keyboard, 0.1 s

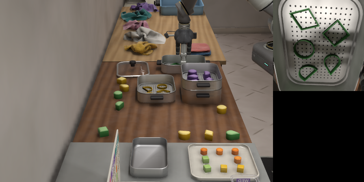R 232 740 2170, 0 100 0, 10 0 100, 152, tips 0 -96 174, 30 96 175, 0 96 175, -30 96 174. Base. Camera 788, -1 39 92, 100 2 0

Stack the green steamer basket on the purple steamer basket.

-
